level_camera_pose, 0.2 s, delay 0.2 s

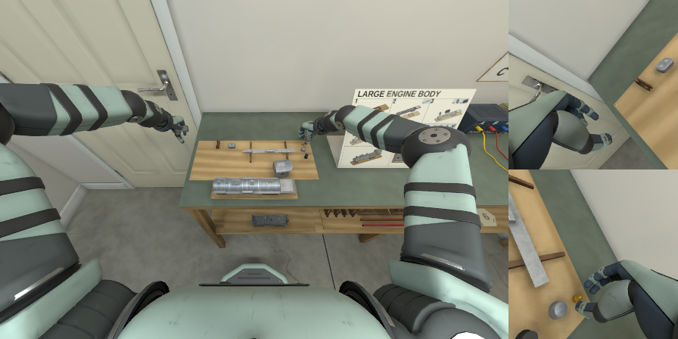R 225 555 548, 2 100 1, -34 0 94, 22, tips 13 22 105, 20 56 106, 5 56 105, -8 34 56. L -273 470 478, 0 100 -1, 0 -1 -100, 16, tips 12 -19 105, 12 -60 105, 5 -36 62, -9 -34 56. Base. Head 0 55. Camera 1454, 0 82 57, 100 0 0
R556639387502600501466500594022t500500500i500500500m500500500r500500500 L432617370500600499500499400016t500500500i500500500m500500500r500500500 B500500500 E500500

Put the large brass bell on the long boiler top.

R556644387500600501466499594022t500499500i501500500r499500500 L432618370500600499500499400016m500500499
